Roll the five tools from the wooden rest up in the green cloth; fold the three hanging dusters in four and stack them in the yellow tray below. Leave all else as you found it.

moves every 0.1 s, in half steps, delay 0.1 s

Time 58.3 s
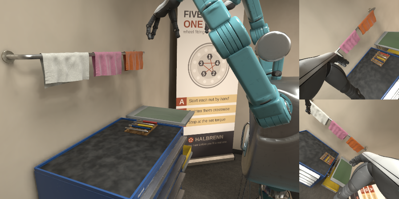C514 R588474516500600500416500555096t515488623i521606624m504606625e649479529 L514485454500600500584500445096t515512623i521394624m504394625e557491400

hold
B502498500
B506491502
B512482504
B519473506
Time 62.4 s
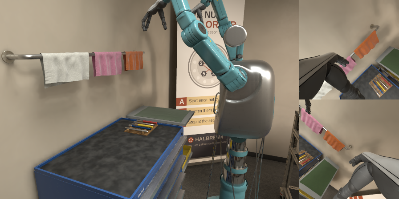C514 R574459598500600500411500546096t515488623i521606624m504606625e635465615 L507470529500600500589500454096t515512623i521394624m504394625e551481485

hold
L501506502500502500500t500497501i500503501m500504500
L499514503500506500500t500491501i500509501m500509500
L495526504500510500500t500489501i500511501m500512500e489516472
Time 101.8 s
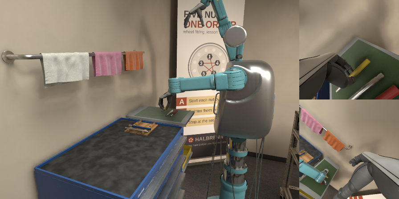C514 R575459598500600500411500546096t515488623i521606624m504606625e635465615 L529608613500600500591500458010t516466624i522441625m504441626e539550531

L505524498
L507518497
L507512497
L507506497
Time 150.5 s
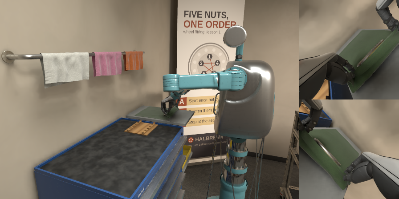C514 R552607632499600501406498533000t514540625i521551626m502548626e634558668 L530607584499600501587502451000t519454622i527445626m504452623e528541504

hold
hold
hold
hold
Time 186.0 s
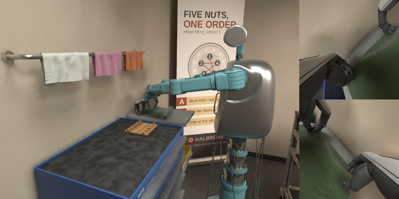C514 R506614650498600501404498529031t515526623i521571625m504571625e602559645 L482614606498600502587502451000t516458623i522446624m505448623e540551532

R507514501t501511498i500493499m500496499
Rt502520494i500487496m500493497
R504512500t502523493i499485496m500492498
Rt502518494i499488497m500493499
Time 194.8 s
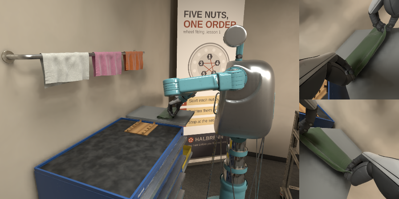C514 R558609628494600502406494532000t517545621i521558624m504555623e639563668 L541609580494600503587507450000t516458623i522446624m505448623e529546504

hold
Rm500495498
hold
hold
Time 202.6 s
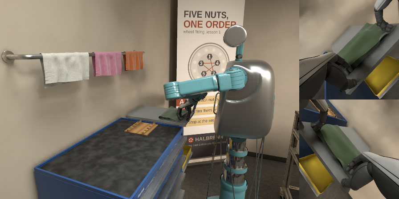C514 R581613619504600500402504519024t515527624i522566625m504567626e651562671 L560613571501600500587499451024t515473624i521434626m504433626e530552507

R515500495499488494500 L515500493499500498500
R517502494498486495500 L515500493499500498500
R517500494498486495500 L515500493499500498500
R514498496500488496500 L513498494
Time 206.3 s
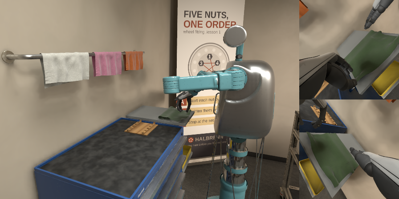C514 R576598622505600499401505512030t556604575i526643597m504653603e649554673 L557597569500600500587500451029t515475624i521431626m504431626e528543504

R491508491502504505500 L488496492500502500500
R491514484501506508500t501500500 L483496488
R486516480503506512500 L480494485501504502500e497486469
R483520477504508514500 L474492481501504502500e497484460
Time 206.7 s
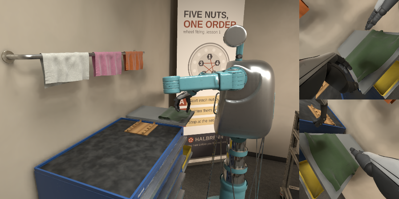C514 R574600619499600501401499516030t557603575i527643597m504654601e646557672 L554596567500600500586500449042t515482624i521424626m504425626e528541498

R481524473505510515500t499500500 L470490478500504500500e497484451
R480526470504512518500t498501500 L469490475499504498500
R479526468505512520500 L466490474500504500500
R477526469506512519500t500501500 L466490474500504500500
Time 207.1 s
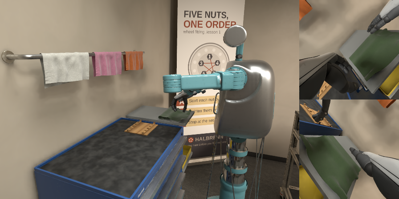C514 R569605614487599505404486524030t556604575i527643597m504654601e640566667 L547594562500600500584500447042t515482624i521424626m504425626e528538487

R478528470506510519500t500500499 L467490475500506500500
R478528470506510519500t501500500 L467490475
R480528470504512518500t499500500 L465490476500504500500
R480526470504512518500 L465490476500504500500
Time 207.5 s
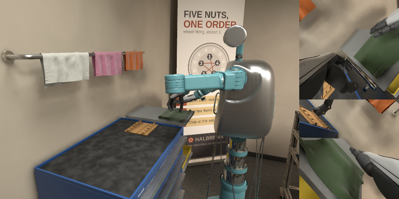C514 R564611607474596510409473531030t557603574i527643597m504654601e634576660 L540592556500600500583500444042t515482624i521424626m504425626e529536476

R480524470506510517500 L468490477500504500500
R481522473505510515500t498501500e477530464 L473492479500504500500
R484520479504508514500t498501500e481522471 L477492482501504502500
R488516483502506510500 L483494486
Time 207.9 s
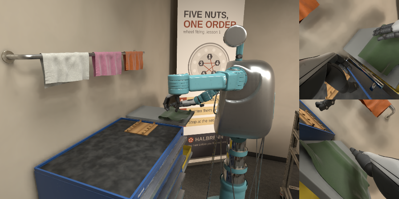C514 R559615602465592515415461536030t555604574i527643597m504654601e630582652 L534590552500600500581501441042t515482624i521424626m504425626e532535467

R493512490502504505500t502499500 L489496490498502501500
R495506494502502504500t501500500 L493498494
L495500498
hold
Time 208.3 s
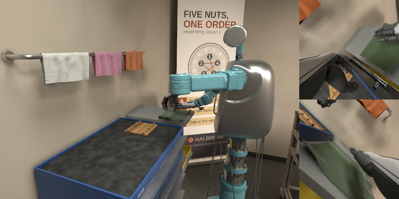C514 R558617600462591517417458537030t556604574i527643597m504654601e628584650 L532590550499600500580500440042t515482624i521424626m504425626e533535465

L500500500
hold
Rt501500500
R500504500
R502508499
R502514499501502502500t497501500
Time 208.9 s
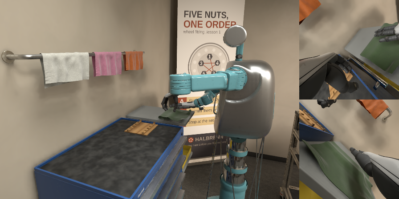C514 R558617600462591517417458537030t557604574i527643597m504654601e629585649 L532590550499600500580500440042t515482624i521424626m504425626e533535465

R504518498t496501500
R504520498t497501500
R504520500t501499500
R504520500t502499500
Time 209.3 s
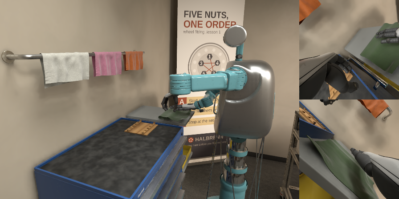C514 R559621600461591518418457538029t553605574i527643597m504654601e630586649 L532590550499600500580500440042t515482624i521424626m504425626e533535465

R504520500
R504514498
R502510499
hold
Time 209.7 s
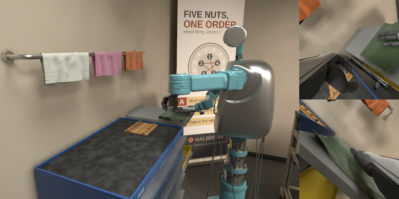C514 R560625600461591518418457538030t555604574i527643597m504654601e631588648 L532590550499600500580500440042t515482624i521424626m504425626e533535465

hold
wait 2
R500502500
hold
hold
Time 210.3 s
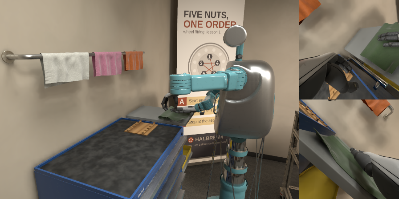C514 R560625600461590518418457538030t555604574i527643597m504654601e632588648 L532590550499600500580500440042t515482624i521424626m504425626e533535465

R500502500
hold
R500502500
R502502499
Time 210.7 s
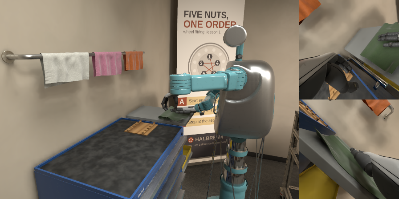C514 R560626600461590518418457538030t555604574i527643597m504654601e632588648 L532590550499600500580500440042t515482624i521424626m504425626e533535465

R500502500
R496502502
R493502503
R491502504
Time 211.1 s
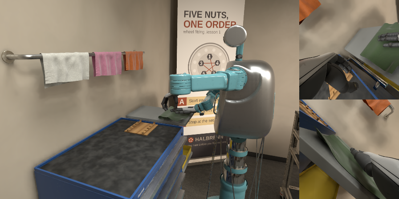C514 R559626600461591518418458538030t555604574i527643597m504654601e632588648 L532590550499600500580500440042t515482624i521424626m504425626e533535465

R487502506
R485502507
R484502507
R484502507
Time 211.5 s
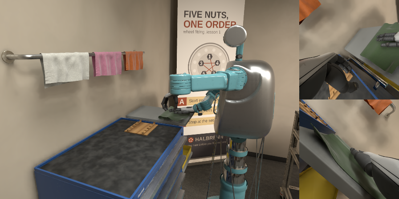C514 R556627602461591518418458538030t555604574i527643597m504654601e631587648 L532590550499600500580500440042t515482624i521424626m504425626e533535465

R482502508
R482502508
R484502507
R484504509
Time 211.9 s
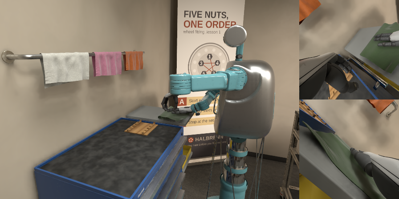C514 R552627603461590518418457538030t555604574i527643597m504654601e630587648 L532590550499600500580500440042t515482624i521424626m504425626e533535465

R484504509m501499501
R484502507
R484502507
R484504507
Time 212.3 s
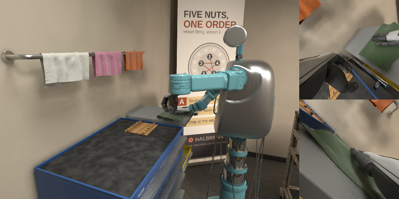C514 R549627605461590518418457538030t555604574i527644596m504654601e629586648 L532590550499600500580500440042t515482624i521424626m504425626e533535465

R482504508
R482504508
R484502507m500499502
R484502509i500499502
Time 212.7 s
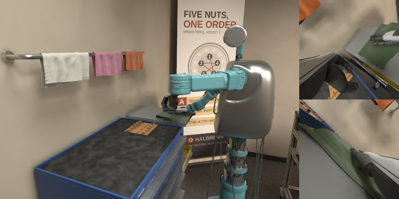C514 R545628607461590518418457538030t555604574i527644596m504654601e628586648 L532590550499600500580500440042t515482624i521424626m504425626e533535465

R483502510m500498502
R482504508m500498502
R484504507i499498502
R487502506
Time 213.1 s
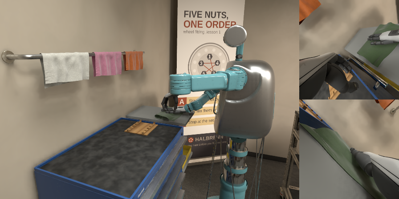C514 R542628608461590518418457538030t555604574i527644596m505653603e626585648 L532590550499600500580500440042t515482624i521424626m504425626e533535465

R489502505i499498502
R493504503m500501499
R495504502
hold
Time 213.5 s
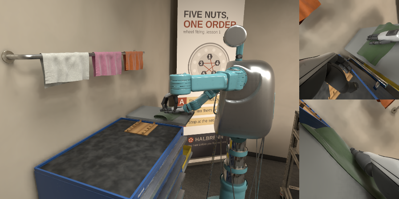C514 R540628609461590518418457538030t555604574i527644597m505653602e626585647 L532590550499600500580500440042t515482624i521424626m504425626e533535465

Ri500498501
hold
hold
hold
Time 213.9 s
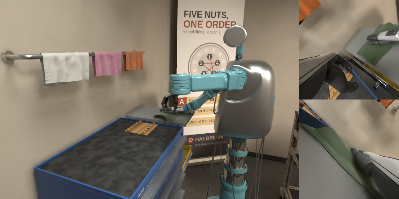C514 R540628609461590518418457538029t555604574i527643597m505653602e626585647 L532590550499600500580500440042t515482624i521424626m504425626e533535465

Rt501499501i500499502
hold
R499502503
R495504504
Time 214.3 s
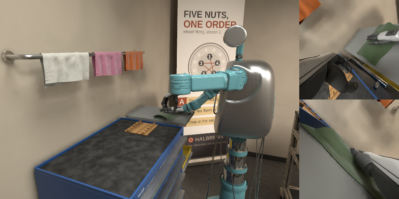C514 R540628609461590518418457538030t556604574i527643597m505653602e626585647 L532590550499600500580500440042t515482624i521424626m504425626e533535465

R489504505t500499501
R487504506i499499501
R485504507t499500501
R484504509t497500501
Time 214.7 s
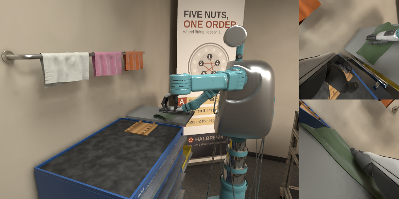C514 R537628610461590518418457538029t555604574i526642598m505653602e625584647 L532590550499600500580500440042t515482624i521424626m504425626e533535465

R483504510t496501501i500501499
R483504510
R483504510t495501502
R483504510t497500502
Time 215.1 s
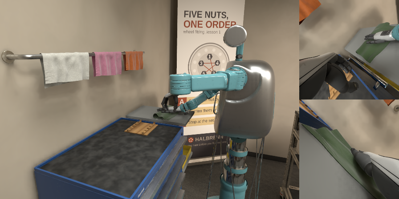C514 R534628612461590518418457538028t552605574i526643597m505653602e623584647 L532590550499600500580500440042t515482624i521424626m504425626e533535465

R482504508t498499502
R483504510
R483504510t500499501
R483504510t498500501
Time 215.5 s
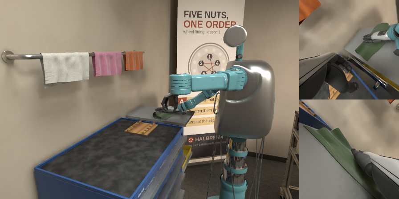C514 R530628614461590518418457538029t551605574i526643597m505653602e622583646 L532590550499600500580500440042t515482624i521424626m504425626e533535465

R483504510
R483504510
R482504508
R483504510
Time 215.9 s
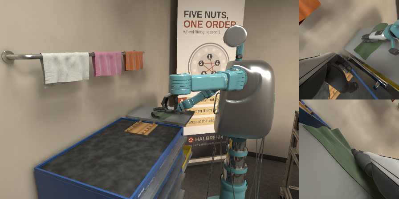C514 R526628615461590518418457538028t550605574i526643597m505653602e620583646 L532590550499600500580500440042t515482624i521424626m504425626e533535465

R483506510t499500501
R483506510
R483504510
R483504510t500499501
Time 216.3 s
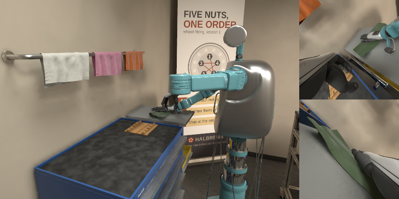C514 R523628617461590518418457538028t550606574i526643597m505653602e618582645 L532590550499600500580500440042t515482624i521424626m504425626e533535465

R483504510t501499501
R483504510t500499501
R482504508t499500501
R484504507
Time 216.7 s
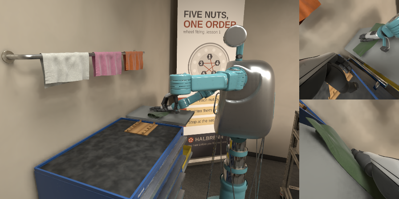C514 R519628619461590518418457538028t550605574i526643597m505653602e617581644 L532590550499600500580500440042t515482624i521424626m504425626e533535465

R488504508
R490504507t500499501
R491504504t501499501
hold
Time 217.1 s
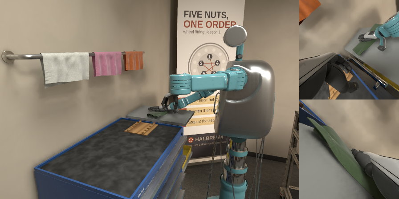C514 R517628620461590518418457538028t549605574i526643597m505653602e615581643 L532590550499600500580500440042t515482624i521424626m504425626e533535465

hold
Rt501499501
Rt499500501
hold
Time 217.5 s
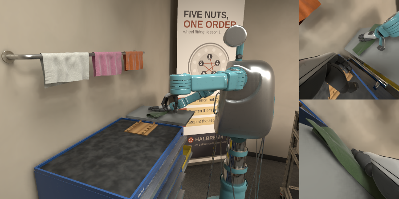C514 R516628620461590517418457538028t550605574i526643597m505653602e615581643 L532590550499600500580500440042t515482624i521424626m504425626e533535465

R498504501
R497504503t501499501
R494504505
R492504506
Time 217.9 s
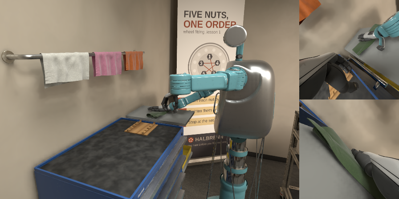C514 R516628620461590518418457538028t550605574i526643597m505653602e615581643 L532590550499600500580500440042t515482624i521424626m504425626e533535465

R487504506t500499501
R484504507
R484504507t499500501
R484506507
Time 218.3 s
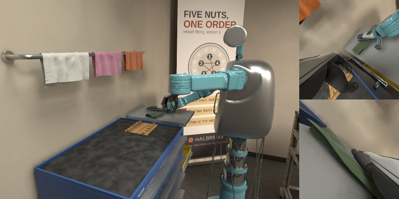C514 R513628622461590517418457538028t550605575i526643597m505653602e613580642 L532590550499600500580500440042t515482624i521424626m504425626e533535465

R482506508
R483504510t501500500
R483504510
R483504510t501499500
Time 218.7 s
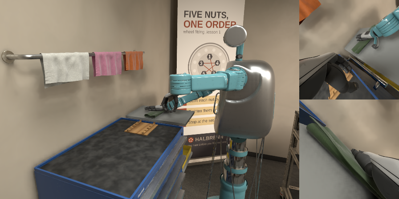C514 R509628623461591517418458538028t550605575i526643597m505653602e611579640 L532590550499600500580500440042t515482624i521424626m504425626e533535465

R482504508
R484504507
R484504507t499501500
R482504508
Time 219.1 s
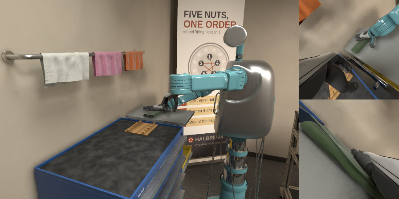C514 R506628625461591517418458538029t550605575i526643597m505653602e609578639 L532590550499600500580500440042t515482624i521424626m504425626e533535465

R482504508
R483504510t501500499
R484504509
R488504508t502499500
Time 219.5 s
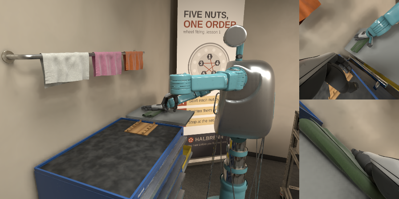C514 R502628627462591518418458538028t550606574i526643597m505653602e607577636 L532590550499600500580500440042t515482624i521424626m504425626e533535465

R489504505
R491504504t500499500
hold
R497504499t499500500
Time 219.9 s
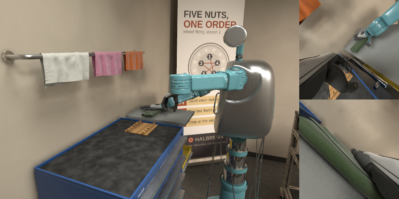C514 R500628628461591517418458538028t550605574i526643597m505653602e606577636 L532590550499600500580500440042t515482624i521424626m504425626e533535465

Rt499501500
hold
hold
hold
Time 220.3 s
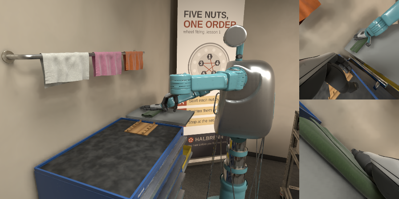C514 R500628628461591517418458538027t549606574i526643597m505653602e606577635 L532590550499600500580500440042t515482624i521424626m504425626e533535465

Rt501499500
R500500500500500500500
hold
R500498500t499500500
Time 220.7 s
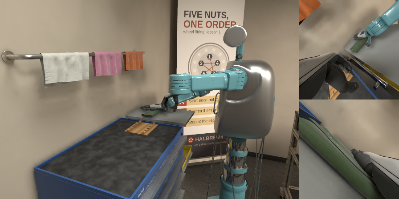C514 R500628628461591517418458538028t549605574i526643597m505653602e606577636 L532590550499600500580500440042t515482624i521424626m504425626e533535465

R500494500t499501500
R500488500
R500482500t503500501
R500476500t504499501
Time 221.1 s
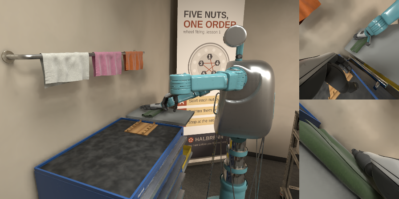C514 R500626628461591517418458538027t549606574i526643597m505653602e606576636 L532590550499600500580500440042t515482624i521424626m504425626e533535465

R500474500t506498500
R503472501t503499500
R509470500
R515466500t501500500
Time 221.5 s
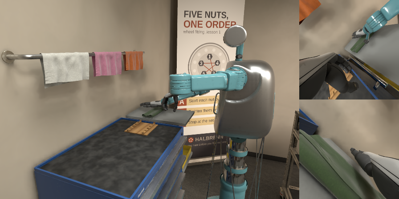C514 R501620628461590517418457538029t555604574i526643597m505653602e607575639 L532590550499600500580500440042t515482624i521424626m504425626e533535465

R523462498
R530458498t501500500e516486530
R535456500t499500500e518484536
R539454500e520486535
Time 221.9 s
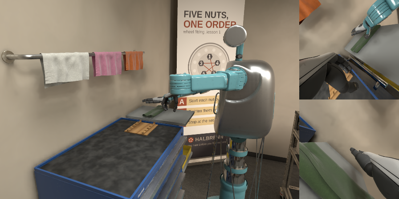C514 R507611627461590517418457538030t556604574i526643597m505653602e610572646 L532590550499600500580500440042t515482624i521424626m504425626e533535465

R543452498t497501500e523488531
R543450498t499500500e522486530
R545452497e519484529
R543454498t503499500e519484527
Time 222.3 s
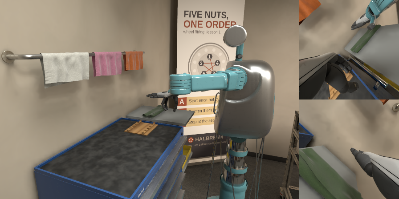C514 R516601627461590517418457538029t554604574i526643597m505653602e615569652 L532590550499600500580500440042t515482624i521424626m504425626e533535465

R540454497t502500500e517484523
R539456498e515484519
R532464499e512486517
R526472499
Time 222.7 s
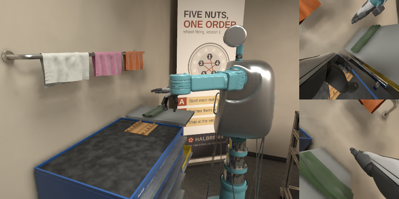C514 R525591626461590517418457538030t556604574i526643597m505653602e619566657 L532590550499600500580500440042t515482624i521424626m504425626e533535465

R517482499
R509488500
R504494500
hold
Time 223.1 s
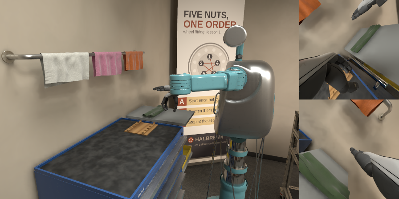C514 R527589626461591517418457538030t556604574i526643597m505653602e620565658 L532590550499600500580500440042t515482624i521424626m504425626e533535465

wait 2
Rt504498501i500498502
Rt519479513i498490511m500493507
Rt520450532i497478520m500481515
Rt497422545i496470522m499467520
